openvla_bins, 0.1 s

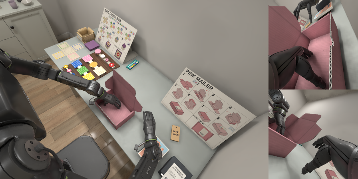R 62 177 815, -9 -23 97, 0 -97 -23, 74, tips 13 -4 105, 18 83 106, 4 82 106, -11 83 102, -23 82 89. L -151 115 939, -2 57 82, -99 -15 8, 81, tips 13 12 103, 18 -89 104, 3 -89 104, -10 -90 102, -23 -88 86. Base. Camera 858, 5 -57 -82

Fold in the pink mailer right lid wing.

128 128 128 128 128 128 234 128 128 128 128 128 128 128 128 128 128 128 128 128 128 128 128 128 128 128 128 128 255 128 128 128 128 128 128 128 127 129 128 128 128 128 128 128 128 128 128
